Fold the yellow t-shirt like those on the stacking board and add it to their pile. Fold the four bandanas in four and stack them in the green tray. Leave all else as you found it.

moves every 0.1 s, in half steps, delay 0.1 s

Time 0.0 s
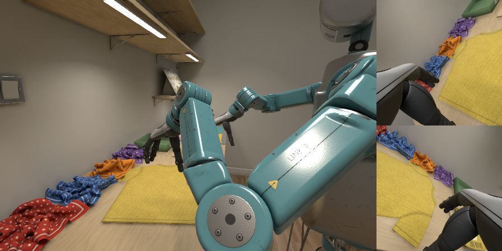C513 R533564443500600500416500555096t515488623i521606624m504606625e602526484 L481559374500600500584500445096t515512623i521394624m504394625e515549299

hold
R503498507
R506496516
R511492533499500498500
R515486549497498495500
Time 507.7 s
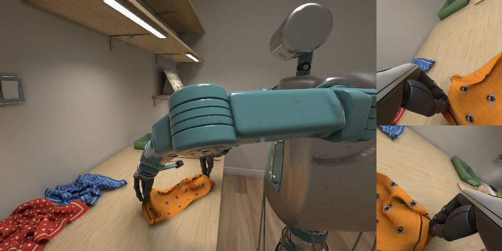C513 R519599435498600502439497579000t515541625i523551626m504549625e531528482 L461599391499600501565502424000t514461625i520449626m503450625e503516314

hold
R493490503502500500500 L498490501502500500500
R488478507e498476501 L495478503503500503500
R480464514503498503500 L488462505505498505500
R475452517507496506500e498444508 L484450508505498505500e499472496
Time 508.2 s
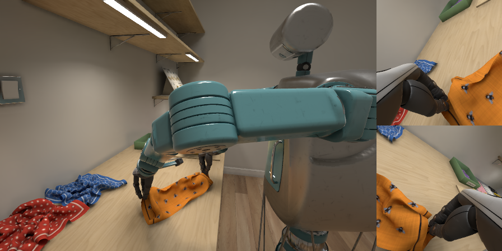C513 R518596436498600503439496579000t515541625i523551626m504549625e531526482 L460596391497600503565504424000t514461625i520449626m503450625e504515313

R468436521509494506500e498426508 L478434513507498506500e502464499
R463424524509494506500e503408507 L475424517509498506500e502464499
R462418528509496506500e508406508 L471420520510498509500e504468501
R462418528510498509500e514406503 L466418523510500509500e503466507
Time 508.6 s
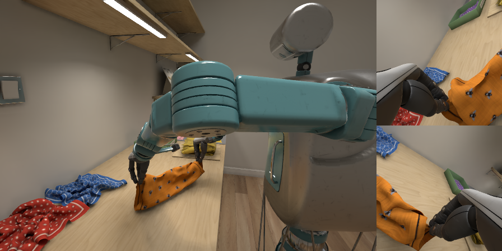C513 R510582441493599508436489576000t515541625i523551626m504549625e531512484 L455582394493599508566511426000t514461625i520449626m503450625e504509312

R463418526510500509500e518412502 L463418526510500509500e501466513
R463420524508502508500e521428507 L463418526508500508500
R465420525509502506500e525438508 L463420526508500508500
R465418527511500507500e530428503 L462418528510500509500
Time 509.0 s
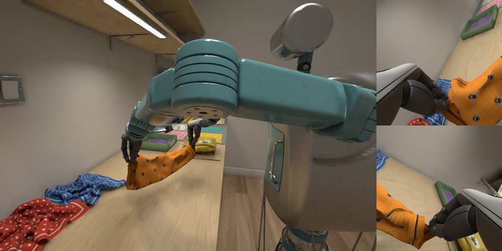C513 R503565447487598515437480575000t515541625i523551626m504549625e535494485 L448565400487598515565520427000t514461625i520449626m503450625e504502314

R463418524510500509500e532430504 L463418526509500506500
R464418522508500508500e531446507 L464418522509500506500
R469426519507500506500e526462510 L469428519507500506500
R474438516505500505500e522474511 L473438518505500505500
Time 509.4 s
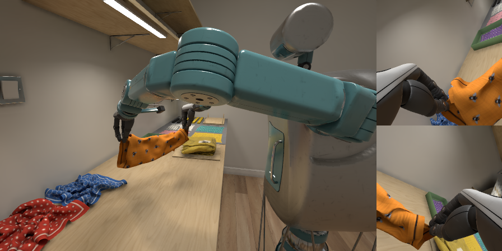C513 R495548452482596521438472573000t515540625i523551626m504549625e541481486 L440548405482596521564528428000t514461625i520449626m504450625e504497318

R481456512505500503500e514482503 L480454514503500505500
R487470509503500503500e510488502 L486470507503500503500
R493484504 L493484503m501504498
hold
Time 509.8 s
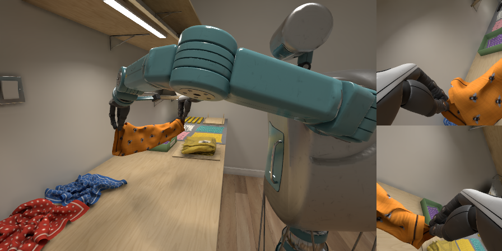C513 R491539455480595524439469573000t515540625i523551626m504549625e544477487 L436539407480595523563531429000t514461625i520449626m504450625e504496321

R500500500
hold
hold
hold
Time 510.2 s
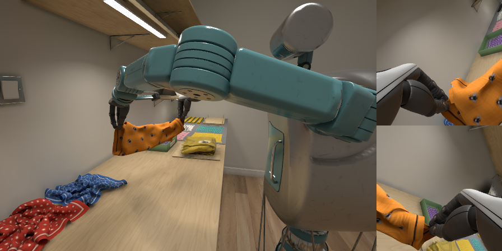C513 R491539455480595524439469573000t515540625i523551626m504549625e545476488 L436539408480595524563531429000t515461625i520449626m504450625e504496321

hold
R501492496500498500500 L500506498503500497500
R501480494501494502500 L503510497506500493500
R503466488503490503500 L508518494509502488500
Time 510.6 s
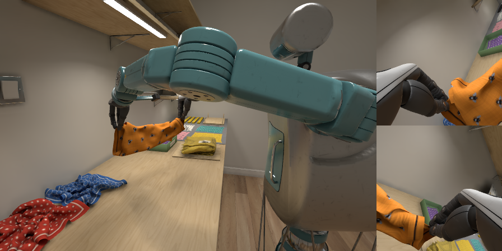C513 R491537454479595524438469572000t515540625i523551626m504549625e545476488 L436539407481595525563531429000t515461625i520449626m504450625e504496321

R504454484505488505500 L512524493510502482500
R505444479505484505500 L514530491514502477500
R506436477506480508500e528466496 L516532492519502474500
R504436476506480508500 L520532492519502472500
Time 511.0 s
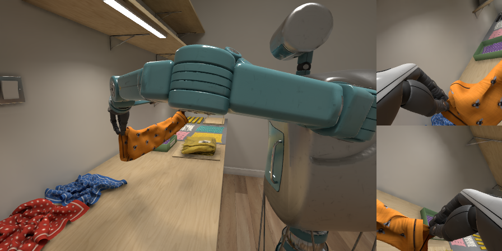C513 R492527451474593524432464564000t515540625i523551626m504549625e548472488 L439544406495594533566528431000t514461625i520450626m504450625e503502318

R502438474506480508500 L520530492519502472500
R502444474506480508500 L521528497519502472500
R500448475506478508500 L523526497519502472500
R500450475506476508500 L525520498519504472500
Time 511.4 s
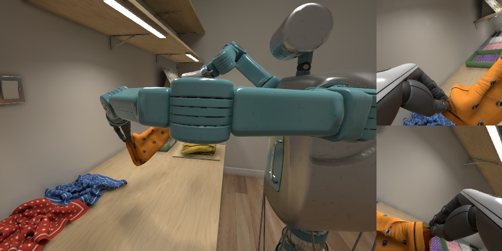C513 R492516446466591524427458553000t515540625i523551626m504549625e553466487 L444550405512589544570524433000t514461625i520450626m504450625e503511315

R500454475504474509500 L527518498519504472500
R498458475502472509500e523490514 L529518501519504472500
R496460474502472509500 L530516503519504472500
R496460474502472509500 L535516506519504472500
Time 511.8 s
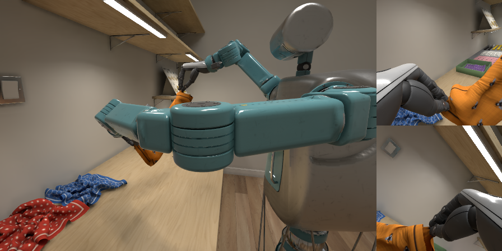C513 R491505440455587519420451536000t515540625i523550626m504549625e557464490 L451554406532576557573518434000t514461625i520450626m504450625e504520313

R494462472502470509500 L537516509519504472500
R494464474502470511500 L540514514519504472500
R492468473502470511500 L541512516519504472500
R492472473502470509500 L545512519519504472500
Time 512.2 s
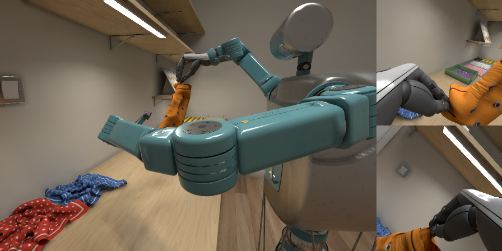C513 R490497434446584510418445518000t514540625i523550626m504549625e561464493 L459556408548559565575512434000t514461625i520450626m504450625e505528311

R490472473502472509500 L545512519519504474500
R491478475502474509500e507508514 L541510518518504477500
R491484477501478506500e505506512 L535506517515502479500e512540501
R494488484501484504500 L526502512510502484500e512536503
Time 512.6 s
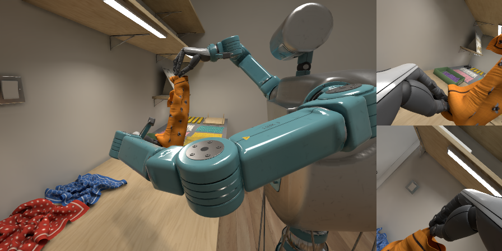C513 R488492428440580500420440500000t514540625i523550625m504549625e562466497 L469557412559541570574507434000t514461625i520450626m504450625e507536311

R496492491499490504500 L519502509507502489500
R497498495500494502500 L511502505
R499500498 L503500503502500499500
hold
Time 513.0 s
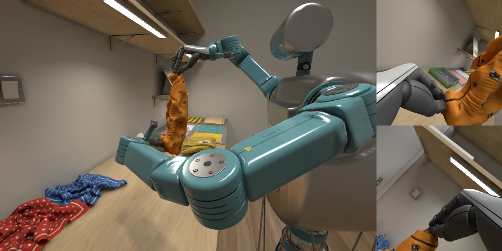C513 R487491426439579496421439495000t514540625i522550625m504550625e562467498 L472557414562534571574505433000t514461625i520450626m504450625e509541311

hold
hold
hold
hold
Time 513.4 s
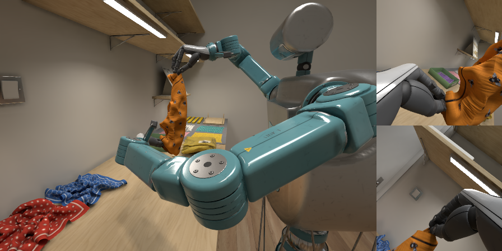C513 R487490426439579496421439495000t514540625i522550625m504550625e562467498 L472557414562534571574505433000t514461625i520450626m504450625e509541311

hold
hold
hold
hold
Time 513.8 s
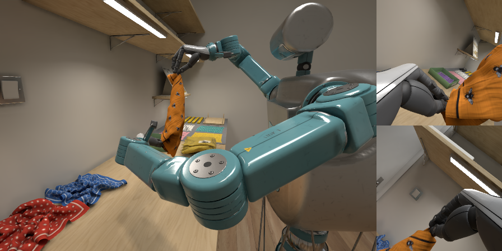C513 R487490426439579496421439495000t514540625i522550625m504550625e562467498 L472557414562534571574505433000t514461625i520450626m504450625e509541311

hold
hold
hold
hold
